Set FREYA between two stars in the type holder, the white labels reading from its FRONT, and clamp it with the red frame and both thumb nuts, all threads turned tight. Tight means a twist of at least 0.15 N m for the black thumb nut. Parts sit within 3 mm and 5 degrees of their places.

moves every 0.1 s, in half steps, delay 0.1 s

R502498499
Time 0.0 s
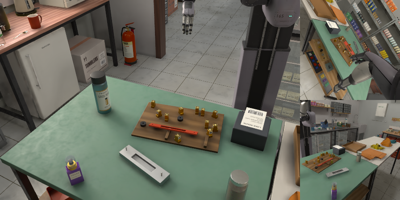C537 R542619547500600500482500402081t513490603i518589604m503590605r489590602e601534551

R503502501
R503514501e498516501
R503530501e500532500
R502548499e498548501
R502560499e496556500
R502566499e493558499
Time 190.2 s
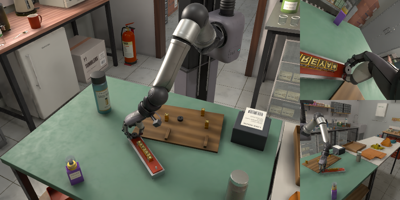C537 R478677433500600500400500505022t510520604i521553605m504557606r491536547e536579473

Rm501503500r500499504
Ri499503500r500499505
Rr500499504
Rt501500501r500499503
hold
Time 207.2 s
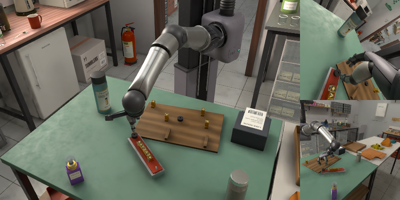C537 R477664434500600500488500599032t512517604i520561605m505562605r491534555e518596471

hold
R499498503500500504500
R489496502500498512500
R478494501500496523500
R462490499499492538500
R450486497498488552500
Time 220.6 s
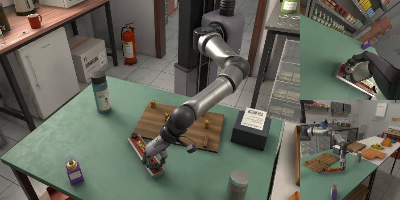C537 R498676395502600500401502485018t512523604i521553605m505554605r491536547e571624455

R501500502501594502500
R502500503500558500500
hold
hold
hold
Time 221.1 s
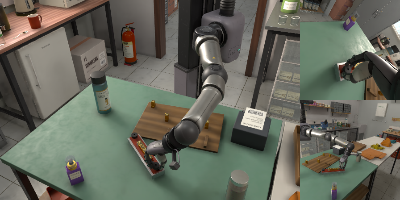C537 R498676396500600501411500545018t513523604i520553605m505553604r491536547e553628454

hold
R501498502499498498500t501506499i499497499m500497499
R501498502500496500500t500502500i500499500m500499500
R501498502500494500500t500499500i500501500m500501500
R501498502500490500500t500498500i500503500m500503500
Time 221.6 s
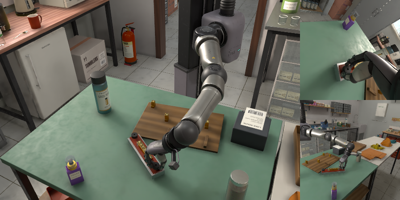C537 R498676396500600500411500545019t513522605i520553605m505554604r491536547e553628454

R501496502499476498500t500497500i500504500m500504500
R501494502499454498500t500496500i500505500m500505500e567500503
R503490501499420498500t500496500i500506500m500504500r500499504
R503488501500390500500t500498500m500503501r500498505
R502490503499376503500r500498506
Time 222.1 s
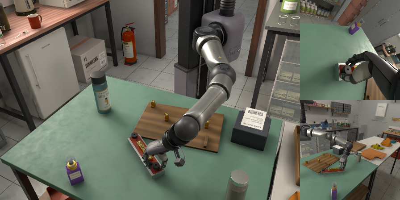C537 R498676395502600500403501522029t513518605i520559605m505559605r491536548e563628454

R497492506500374504500r500499504e530382515
R497496506500380504500m500501500r500500503e471348517
R499498505499386503500r500500502
R500500504501388502500
R501500502499386503500
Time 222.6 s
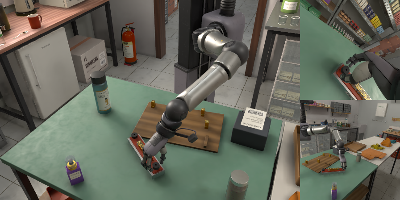C537 R498675396501600501421501439032t513517605i520562605m505561605r491534555e567604457

R503502501499382503500
R504504500498390501500e343472552
R504504500498406501500
R504502500498438501500
R503500501498468501500
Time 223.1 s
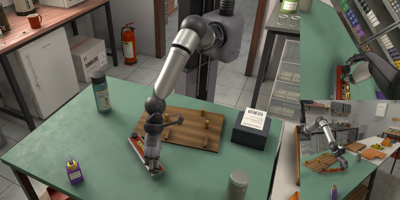C537 R498676396500600501487501401032t513517605i520562605m505562605r491534555e533588468

hold
hold
hold
Rt500503500i500497500m500497500
R501500502500502500500t500505500i500495500m500495500
R501500502500504500500t499505500i500495500m500495500
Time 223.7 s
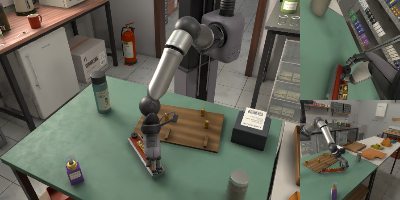C537 R498676396500600500501500400031t513518605i520561605m505561605r491534555e529589469

R501498502500508500500t499505500i500495500m500495500
R501498502500524500500t500504500i500495500m500495500
R501498502500546500500t500499500i500495500m500495500
R501498502500574500500t500501500i499499500m500499500
R499498503503598501500t501506498i499498499m500497498
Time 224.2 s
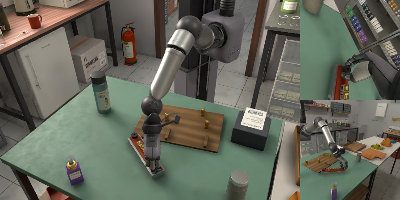C537 R498676396500600500489500401020t512522605i521554606m506555606r491534555e532588468

R499498503501608502500t501511497i499497498m500496497r500500497
R501498502501610502500i499495499
R503498501498608501500i499494499m500496499
R503498501498612501500r500500498e616666470
R503498501498618501500r500500498
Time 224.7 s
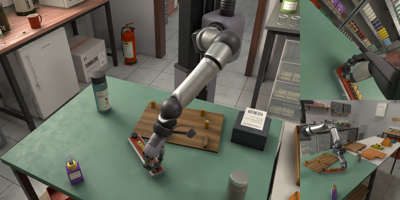C537 R498676396500600502425501433018t513524604i520554606m506554605r491534552e564601458

R503500501498628501500t501509498r500500498
R501500502498636501500
R500498504499628503500r500501498
R499498503501608502500
R500498504500574500500
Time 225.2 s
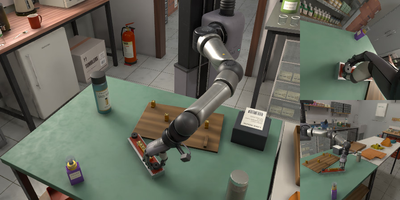C537 R498676396501600501401501517018t511524604i520554606m506555606r491534550e565626454

R500498504500540500500t503508498m499495498r500501498
hold
hold
hold
Rt501508498m500496499
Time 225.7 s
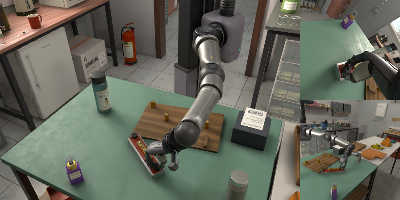C537 R498676396500600501412499548018t513524604i520554606m505554605r491536547e551627454

Rt501504499i500498499m500498499
R501498502497498499500t500499500i500501500m500501500
R501498502497496499500t500498500i500502500m500502500
R501498502500492500500t500497500i500503500m500503500
R501496502500476500500t500496500i500504500m500504500
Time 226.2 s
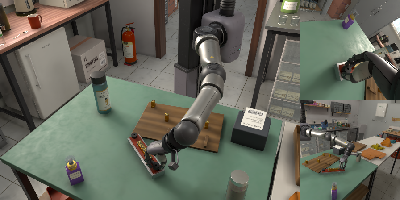C537 R498676396501600500412501547021t513522604i520556606m505556605r491536547e552627454

R500494500500454500500t500496500i500506500m500506500r500499502e567500500
R503490501499418498500t500497500m500504500r500499504
R502488503498388501500i499502500r500500505
R500490504499374503500r500499505
R497494506500372504500r500499504
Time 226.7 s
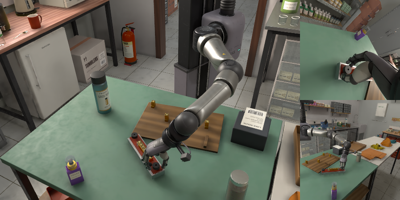C537 R498676395502600500400502499031t512518604i520562606m505561605r491535551e567625454

R497496506500376504500r500499503e469356518
R496498505499382503500
R499498505499384503500
R502500503501382502500
R504502500499378503500
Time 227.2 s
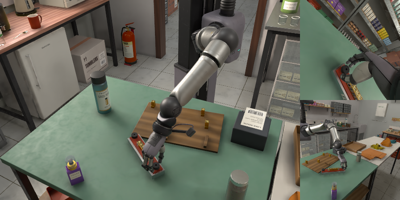C537 R497675396501600501437501422031t512518604i520562606m505561605r491534555e560596459

R506504499498388501500e338476555
R503504498498408501500
R503502501498440501500
hold
hold
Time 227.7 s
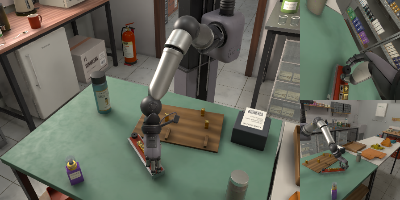C537 R498677396499600501499501400031t512518604i520562606m505561605r491534555e529588469

hold
hold
Rt500503500i500495500m501497500
R501498502500502500500t500505500i500494500m501495500
R501498502500504500500i500493499
R501498502500508500500t500504500i500493499m500495500
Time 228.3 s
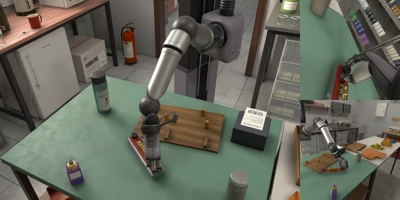C537 R498676396500600500501500400026t513520604i520558606m506559605r491534555e527589470

R501498502500524500500t500501500i500494500m500495500
R503498501500546500500t500499500i500501500m500495500
R501498502500576500500t500501500i500499500m500499500
R499498503501600502500t501506499i500497499m499498499
R499498503501612502500t501509498i499495499m499497498r500500497
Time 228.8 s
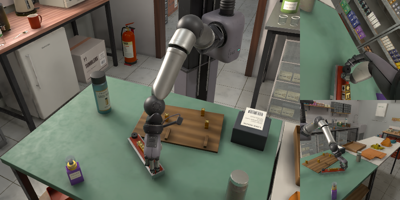C537 R498676396500600501478501402021t512521605i520554606m506554606r491534555e534587468

R503498501501614502500t500506499
R503500501498614501500t500506499i499494499m500497499e668658451
R503500501498616501500r500500498
R503500501498622501500i500496499r500500498
R503500501498630501500t501508498i499496498
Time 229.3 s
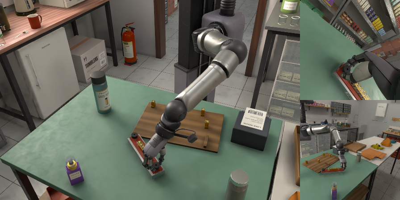C537 R497676396501600501414501449018t512522605i520553606m505553605r491534552e569609456

R503500501498636501500t502509498i499495498m500497499r500501498e435592487
R502500503499624503500t503509498
R499500503501602502500m500495498r500501498
R500498504501566502500r500501498
Ri499494498
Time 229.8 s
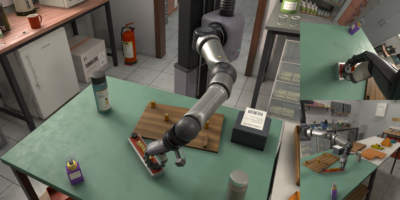C537 R498677396500600501406500535018t511523604i520553605m505554605r491535549e559628454

R499498503499512498500
R501498502t502505499i499495499m500497500
hold
Rr500500501
Rt501504499i499497499m500499499
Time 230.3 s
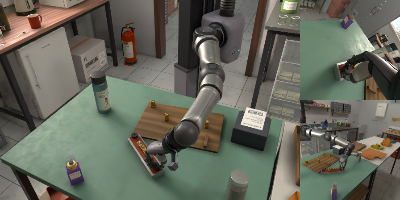C537 R498676396500600501412500548018t512523604i520554606m505553606r491536548e551628454

R501500502500498500500t500501500i500499500r500500499
R501500502500496500500t500499500i500501500m500501500r500500499
Rt500498500i500503500m500503500
R501498502500488500500t500496500i500504500m500504500
R500496500498470501500t500494500i500507500m500507500r500500501
